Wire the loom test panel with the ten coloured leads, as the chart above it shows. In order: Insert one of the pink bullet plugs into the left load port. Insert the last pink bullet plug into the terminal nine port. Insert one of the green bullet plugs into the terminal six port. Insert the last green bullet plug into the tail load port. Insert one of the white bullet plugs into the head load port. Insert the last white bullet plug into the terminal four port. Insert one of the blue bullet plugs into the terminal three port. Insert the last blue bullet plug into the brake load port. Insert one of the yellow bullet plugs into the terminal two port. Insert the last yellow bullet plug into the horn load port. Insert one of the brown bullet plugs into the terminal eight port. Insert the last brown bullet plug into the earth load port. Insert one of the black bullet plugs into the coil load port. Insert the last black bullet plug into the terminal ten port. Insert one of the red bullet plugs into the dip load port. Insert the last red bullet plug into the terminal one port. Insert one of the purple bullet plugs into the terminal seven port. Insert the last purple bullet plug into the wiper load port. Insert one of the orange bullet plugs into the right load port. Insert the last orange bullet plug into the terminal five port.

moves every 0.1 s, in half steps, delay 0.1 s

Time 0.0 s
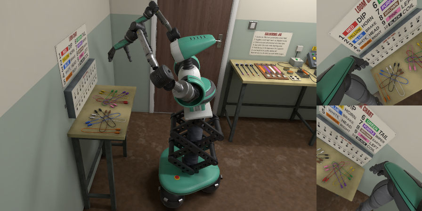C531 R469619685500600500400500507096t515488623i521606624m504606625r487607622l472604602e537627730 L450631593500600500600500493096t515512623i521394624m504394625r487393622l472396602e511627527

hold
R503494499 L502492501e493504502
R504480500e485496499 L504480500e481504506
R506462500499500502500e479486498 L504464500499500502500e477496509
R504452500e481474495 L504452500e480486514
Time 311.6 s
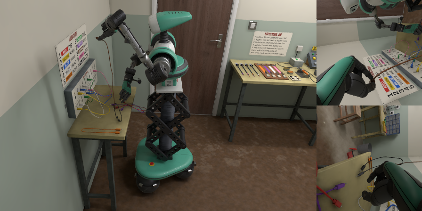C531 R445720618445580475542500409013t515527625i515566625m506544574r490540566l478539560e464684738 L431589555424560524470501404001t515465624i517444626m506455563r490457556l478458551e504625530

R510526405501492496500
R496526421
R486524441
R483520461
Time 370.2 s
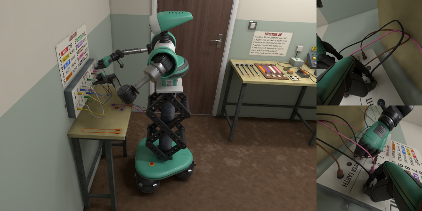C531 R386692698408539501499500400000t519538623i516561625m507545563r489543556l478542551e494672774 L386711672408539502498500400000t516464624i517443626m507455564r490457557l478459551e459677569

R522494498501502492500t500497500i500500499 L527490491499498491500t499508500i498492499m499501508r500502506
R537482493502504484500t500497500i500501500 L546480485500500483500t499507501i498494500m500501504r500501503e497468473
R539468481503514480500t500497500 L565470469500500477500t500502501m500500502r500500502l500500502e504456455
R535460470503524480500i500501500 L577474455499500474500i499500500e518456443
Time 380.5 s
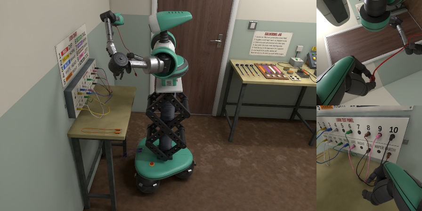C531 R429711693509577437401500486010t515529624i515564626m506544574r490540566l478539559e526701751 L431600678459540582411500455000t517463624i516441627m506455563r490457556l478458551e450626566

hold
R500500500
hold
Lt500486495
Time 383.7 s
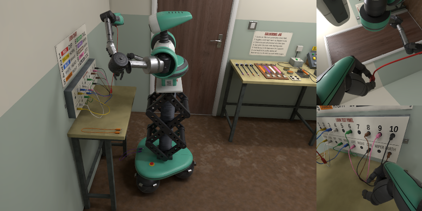C531 R429711692509577437401500486010t515529624i515564626m506544574r490540566l478539559e526701751 L431600678459540582411500455000t516463624i516442627m506455563r490457556l478458551e450626566

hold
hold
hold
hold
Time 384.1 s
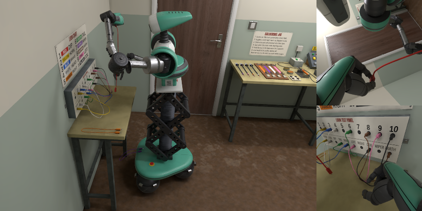C531 R429711692509577437401500486010t515529624i515564626m506544574r490540566l478539559e526701751 L431600678459540582411500455000t516463624i516442627m506455563r490457556l478458551e450626566

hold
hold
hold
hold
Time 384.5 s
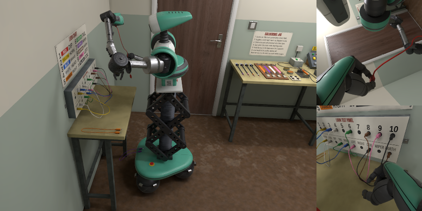C531 R429711692509577437401500486010t515529624i515564626m506544574r490540566l478539559e526701751 L431600678459540582411500455000t516463624i516442627m506455563r490457556l478458551e450626566

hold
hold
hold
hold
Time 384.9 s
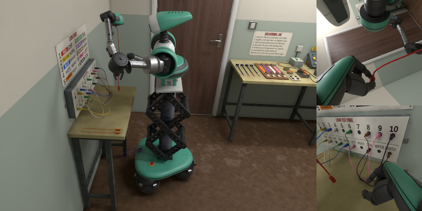C531 R429711692509577437401500486010t515529624i515564626m506544574r490540566l478539559e526701751 L431600678459540582411500455000t516463624i516442627m506455563r490457556l478458551e450626566

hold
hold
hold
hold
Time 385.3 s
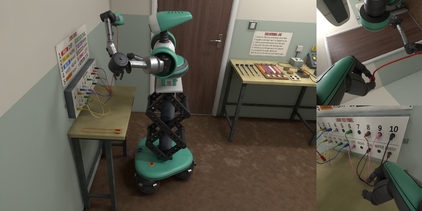C531 R429711692509577437401500486010t515529624i515564626m506544574r490540566l478539559e526701751 L431600678459540582411500455000t516463624i516442627m506455563r490457556l478458551e450626566

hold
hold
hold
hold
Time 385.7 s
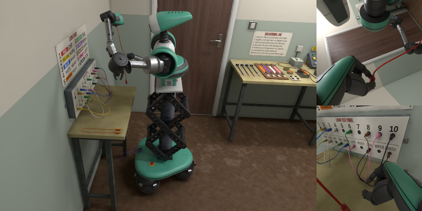C531 R429711692509577437401500486010t515529624i515564626m506544574r490540566l478539559e526701751 L431600678459540582411500455000t516463624i516442627m506455563r490457556l478458551e450626566

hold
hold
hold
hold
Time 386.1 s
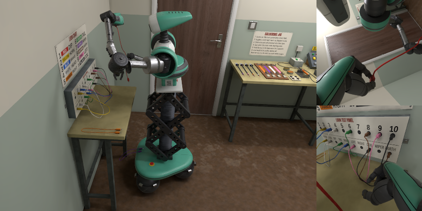C531 R429711692509577437401500486010t515529624i515564626m506544574r490540566l478539559e526701751 L431600678459540582411500455000t516463624i516442627m506455563r490457556l478458551e450626566

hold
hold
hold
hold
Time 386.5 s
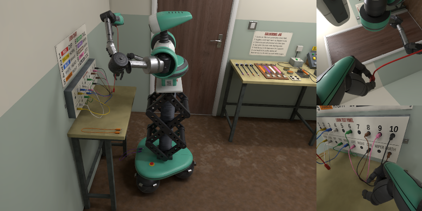C531 R429711692509577437401500486010t515529624i515564626m506544574r490540566l478539559e526701751 L431600678459540582411500455000t516463624i516442627m506455563r490457556l478458551e450626566

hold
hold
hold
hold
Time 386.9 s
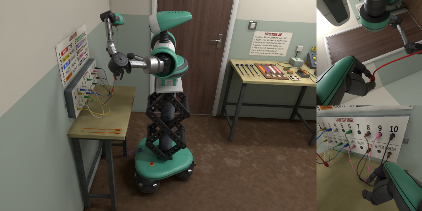C531 R429711692509577437401500486010t515529624i515564626m506544574r490540566l478539559e526701751 L431600678459540582411500455000t516463624i516442627m506455563r490457556l478458551e450626566

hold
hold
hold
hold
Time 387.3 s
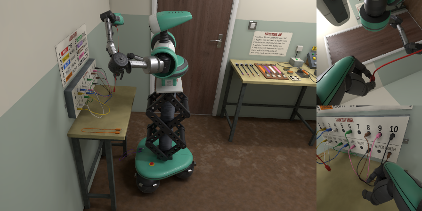C531 R429711692509577437401500486010t515529624i515564626m506544574r490540566l478539559e526701751 L431600678459540582411500455000t516463624i516442627m506455563r490457556l478458551e450626566

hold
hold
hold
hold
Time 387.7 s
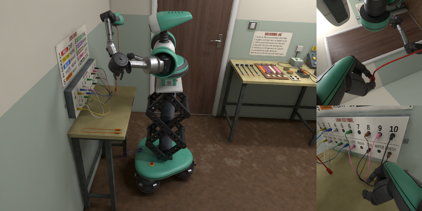C531 R429711692509577437401500486010t515529624i515564626m506544574r490540566l478539559e526701751 L431600678459540582411500455000t516463624i516442627m506455563r490457556l478458551e450626566

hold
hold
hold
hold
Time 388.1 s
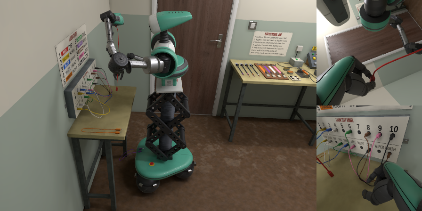C531 R429711692509577437401500486010t515529624i515564626m506544574r490540566l478539559e526701751 L431600678459540582411500455000t516463624i516442627m506455563r490457556l478458551e450626566

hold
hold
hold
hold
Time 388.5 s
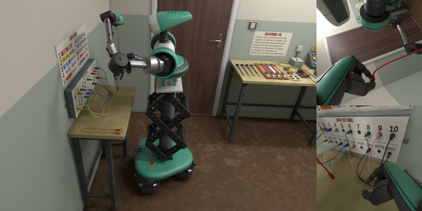C531 R429711692509577437401500486010t515529624i515564626m506544574r490540566l478539559e526701751 L431600678459540582411500455000t516463624i516442627m506455563r490457556l478458551e450626566

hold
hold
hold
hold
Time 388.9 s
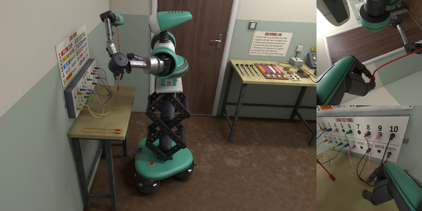C531 R429711692509577437401500486010t515529624i515564626m506544574r490540566l478539559e526701751 L431600678459540582411500455000t516463624i516442627m506455563r490457556l478458551e450626566

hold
Lt500486495
hold
hold
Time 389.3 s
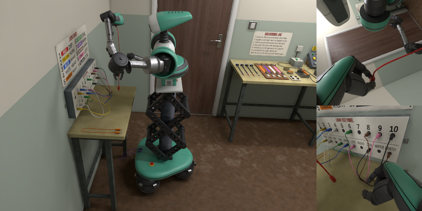C531 R429711692509577437401500486010t515529624i515564626m506544574r490540566l478539559e526701751 L431600678459540582411500455000t516463624i516442627m506455563r490457556l478458551e450626566

hold
hold
hold
hold
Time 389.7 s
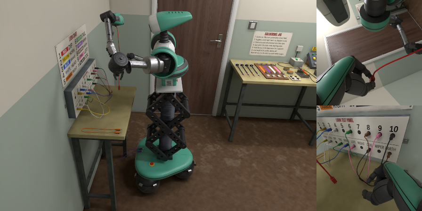C531 R429711692509577437401500486010t515529624i515564626m506544574r490540566l478539559e526701751 L431600678459540582411500455000t515463624i516442627m506455563r490457556l478458551e450626566

hold
hold
hold
hold
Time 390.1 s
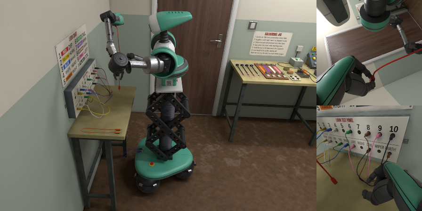C531 R429711692509577437401500486010t515529624i515564626m506544574r490540566l478539559e526701751 L431600678459540582411500455000t515463624i516442627m506455563r490457556l478458551e450626566

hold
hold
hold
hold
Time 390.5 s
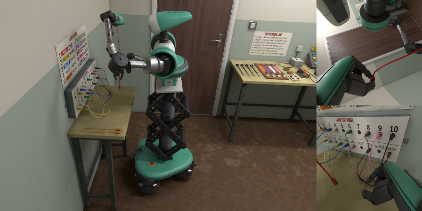C531 R429711692509577437401500486010t515529624i515564626m506544574r490540566l478539559e526701751 L431600678459540582411500455000t515463624i516442627m506455563r490457556l478458551e450626566

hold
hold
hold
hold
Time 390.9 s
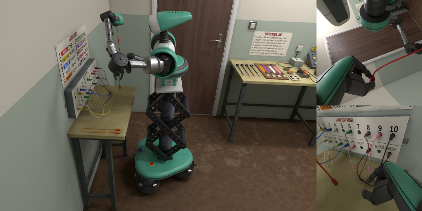C531 R429711692509577437401500486010t515529624i515564626m506544574r490540566l478539559e526701751 L431600678459540582411500455000t515463624i516442627m506455563r490457556l478458551e450626566

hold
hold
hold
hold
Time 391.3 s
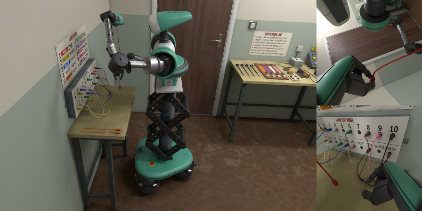C531 R429711692509577437401500486010t515529624i515564626m506544574r490540566l478539559e526701751 L431600678459540582411500455000t515463624i516442627m506455563r490457556l478458551e450626566

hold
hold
R508504484497506501500 Lt502486496
R517510466497512501500
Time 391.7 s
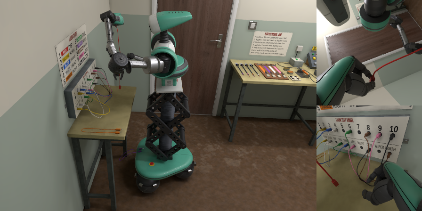C531 R429711692509577437401500486010t515529624i515564626m506544574r490540566l478539559e526701751 L431600678459540582411500455000t515463624i516442627m506455563r490457556l478458551e450626566

R526516448497520501500
R531518437496524500500
R525514441495518502500
R515508454497510501500
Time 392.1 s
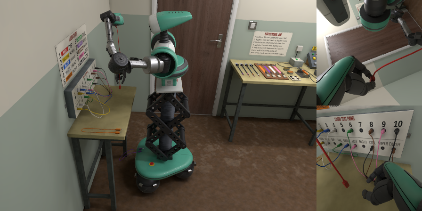C531 R435715680499575434400499501010t515529624i515564626m506544574r490540566l478539559e535703743 L431600678459540582411500455000t516463625i516442626m506455563r490457556l478458551e450626566

R507504466
R501502475500502500500
R499500485
hold
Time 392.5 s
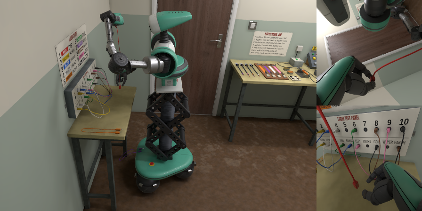C531 R436716674496575434400499504010t515529624i515564626m506544574r490540566l478539559e537705736 L431600678459540582411500455000t516463625i516442626m506455563r490457556l478458551e450626566

hold
hold
R506500485498512499500
R511498472496524499500
R508496469496520500500
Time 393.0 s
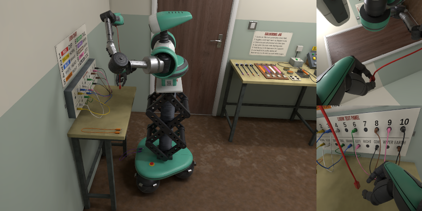C531 R436716672494574433400499507010t515529624i515564626m506544574r490540566l478539559e539706733 L430600678459541582411500455000t516463625i516442626m506455563r490457556l478458551e450626566

R502496473
R498498482
R497500492
R497500497
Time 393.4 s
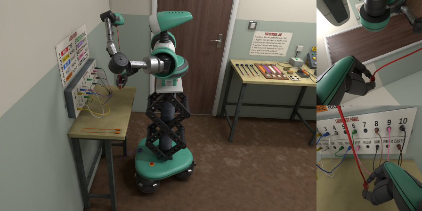C531 R437715666488573433401499516010t515529624i515564626m506544574r490540566l478539559e542707725 L431600677459540582411500455000t516463625i516442626m506455563r490457556l478458551e450626566

R501500498
hold
Rt500502500i500496500
Rt500505500i501494500
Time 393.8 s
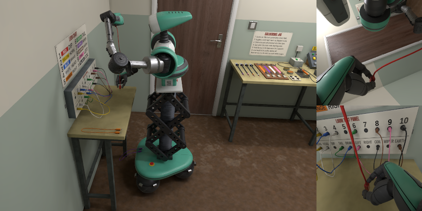C531 R436715666488573433401499516010t515529624i515564626m506544574r490540566l478539559e542707724 L431600678459540582411500455000t516463625i516442626m506455563r490457556l478458551e450626566

Ri501493500
Rt500504500i501493500
Rt499504500i500493500
Rt500505498i500493497
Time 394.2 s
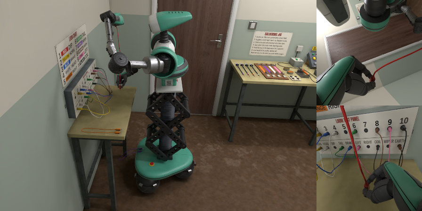C531 R436715666488573433401499516003t515533624i516558626m506544574r490540566l478539559e542707724 L431600678459540582411500455000t516463625i516442626m506455563r490457556l478458551e450626566

Rt502516494i503484492m500500497r500500498l501501498
Rt504526489i505475487r500500497
Rt504528488i505474487m500500497l501500497
Rm500500497r500500497l501500498
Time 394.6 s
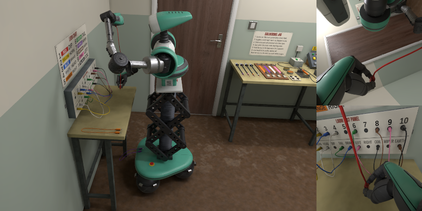C531 R436715666488573433401499516000t515534624i517556625m506544572r490540564l479540558e542707724 L431600678459540582411500455000t516463625i516442626m506455563r490457556l478458551e450626566

Rm500500497r500500497l500500498
Rt504526489m500500497l500500498 Lt503485495
Rm500500497r500500497l500500498
hold
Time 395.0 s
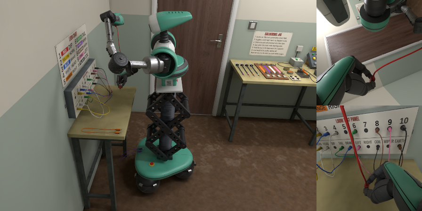C531 R436715666488573433401499516000t515535624i517556625m506544569r490540561l479540555e542707724 L431600678459540582411500455000t516463625i516442626m506455563r490457556l478458551e450626566

Rm500500497r500501497l501501498
L501500498
Rm500500497r500501498l500501498 L501512481496494500500e514500475
R500498500503498499500 L500526460491488501500e528502455
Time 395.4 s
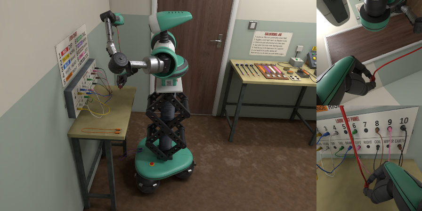C531 R436715666488573433401499516000t515535624i517556625m506544566r490541558l479540553e542707724 L431600678459540582411500455000t517463625i516442626m506455563r490457556l478458551e450626566

R498496499507494498500 L499542435487480499500e544504435
R494488498511488498500m500501498r500501499l500501499 L501548419485476499500t501484494i502517494
R492490499518480498500 L501558413482474497500t502481492i503520492
R489484500524474498500 L500558415482476497500t502478491i504522491
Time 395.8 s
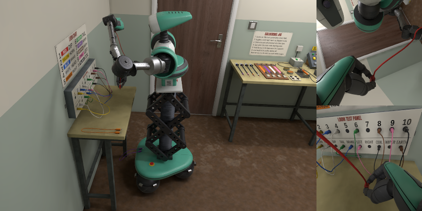C531 R436714666492576436401499511000t515535624i517556625m506544563r490541557l478541552e538708726 L430608665449547572417496444000t517463625i516442626m506455563r490457556l478458551e459627553

R487482499526472499500r500501499 L499560418482478497500t502476490i504525489
R489482500525472501500 L498562420484480498500t502474488i505528487e571518443
R489482500527472502500 L498564420486482497500t503472487i506530486e575516449
R492484499526470504500 L500566421490486498500e578518457
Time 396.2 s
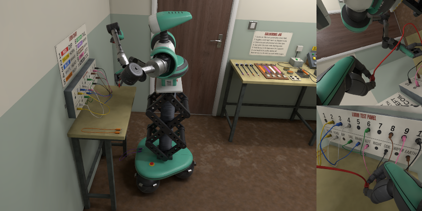C531 R434711667504587450400499491000t515535624i517556625m506545562r490542556l478542551e522710731 L430622646438555556428489431000t517462624i516442626m506455563r490457556l478458551e473631540

R493482497526470506500 L499570423492492499500i506530485
R493484497526472506500 L499572423492494499500
R493484497523472507500 L499572425492498499500
R493482495522472509500 L498574426494500500500
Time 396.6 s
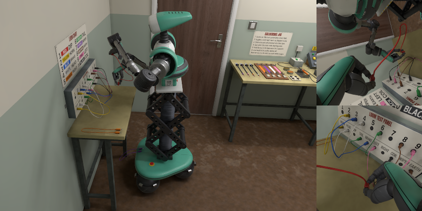C531 R432708667509595470405500470000t515535624i517556625m506545562r490542556l478542551e507708735 L429637629435559547434485427000t517462624i516442626m506455563r490457556l478458551e492636531

R495482492524472511500 L499576429496500500500
R495482490523472513500 L501578430
R498482489520472514500 L502580432496498499500
R499482485518472515500t506526489r499501500 L503584437496496499500t501475489i505527487
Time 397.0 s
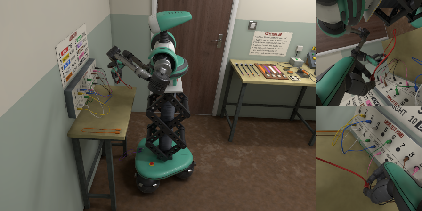C531 R431705666506599488413499450000t515535624i517556625m506545562r490542556l478542551e495705736 L429653613434560546434483427000t517462624i516442626m506455563r490457556l478458551e509636528

R501482481517472517500 L505590448499494497500t502472487i506530485
R502480479516472519500 L507594460500490496500
R502480477516472521500 L511598476503484493500
R503480475516472521500 L511602494503478493500e518502503
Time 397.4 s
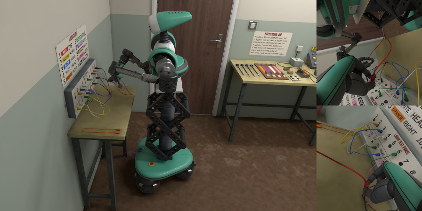C531 R431701663494600502426497433000t516535624i517556625m506545562r490543556l478542551e488702737 L430673601434562542437483424000t516462624i516442626m506455563r490457556l478458551e520634529

R504478474513472522500 L497600514500474496500
R505478470510472523500 L481594527496470500500
R505480470509474523500 L469582535491468501500
R505480470507474522500 L462566539490468503500
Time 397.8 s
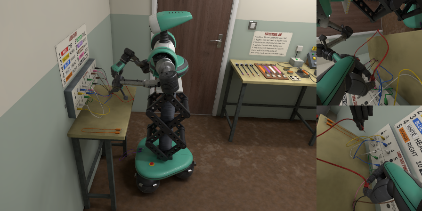C531 R431696657477597509443494418000t516535624i517556625m506545562r490543556l478542551e482699736 L429695602429564529451485414000t516462624i516442626m506455563r490457556l478458551e519635529

R506478468504474523500 L454548532497466501500
R507478466503474525500 L448532523504466500500
R507476464503474527500 L449518510511468498500
R507476464501472526500 L454508502516470498500
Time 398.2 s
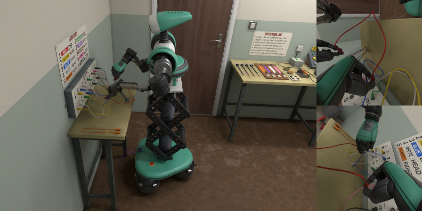C531 R431691650459591507461489408000t516535624i517556625m506545562r490543556l478542551e479697736 L420707608424564510473483405000t516462624i516442626m506455563r490457556l478458551e507640528

R507476464498472527500 L456504496516474498500
R507478464498472527500 L455504496515476499500
R506480468498476523500t503526488 L447506493513480501500t501477490i505526488
R504484474495482518500 L442508491511486500500t501479492i504524490
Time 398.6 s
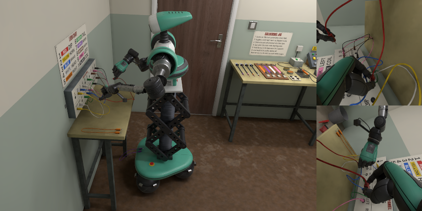C531 R432686642441580496484484403000t516535624i517556625m506545562r490543556l478542551e477696736 L410709608424565502492495400000t516462624i516442626m506455563r490457556l478458551e501644529

R503488482496486516500 L446506490t500486495i503517494
R502492488498490512500 L456504492t500487495i502516494
R503494493498494506500 L466504493501502503500
L472504494
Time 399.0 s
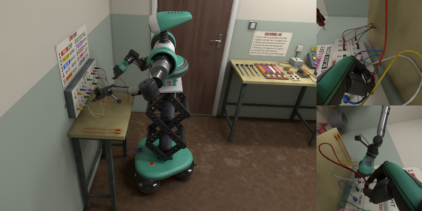C531 R432683637433573488497481402000t516535623i516556625m506545562r490543556l478542551e477695737 L399710606424565501499500400000t516463624i516442626m506455563r490457556l478458551e495648531

R500498500 L474502496
L474500501
L482500502
hold
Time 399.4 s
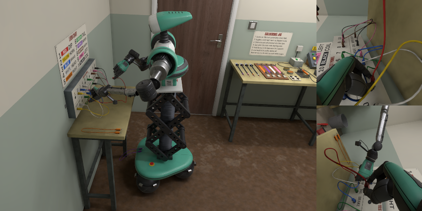C531 R432683637432572487498480402000t516536623i516556625m506545562r490543556l478542551e476695737 L393711605423564502498500400000t515464624i516442626m506455563r490457556l478458551e491650533

L500500500500502500500
hold
hold
hold
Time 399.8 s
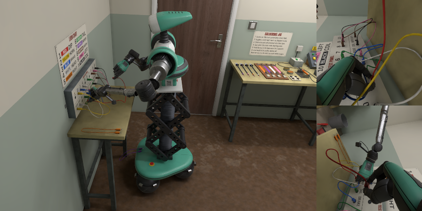C531 R432683637432573487498480402000t516536623i516556625m506545562r490543556l478542551e476695737 L392711605423564502497500400000t515464624i516442626m506455563r490457556l478458551e490650533

hold
L494498498498502499500
L486498497499506497500
L475498499501506498500
L470498501
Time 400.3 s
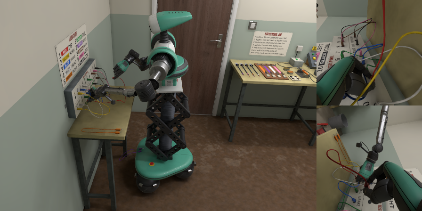C531 R432683637432573487498480402000t516536623i516556625m506545562r490543556l478542551e476695737 L391711605424565503495499400000t515464624i516442626m506455563r490457556l478458551e489651533

L476498502
L485498501e485498505
L492498499
Lt501484495i503517494
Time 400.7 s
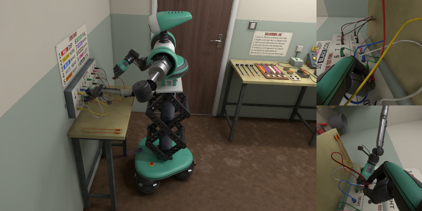C531 R432683637432573487498480402000t516536623i516556625m506545562r490543556l478542551e476695737 L386711605424565505494500400000t515464624i516442626m506455563r490457556l478458550e486652535

Lt502481493i504520492
Lt502478492i504523491
Lt502476490i503526488
L499500502t503473489i502528487
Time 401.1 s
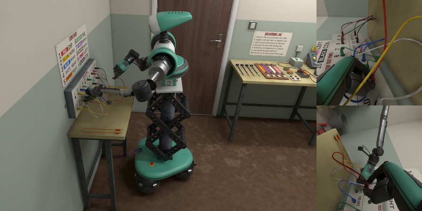C531 R432683637432573487498480402000t516536623i516556625m506545562r490543556l478542551e476695737 L386711605424565505494500400000t515463624i519443626m506455563r490457556l478458550e485652535

L499500502t503471487i503530484
hold
Li505530485
hold
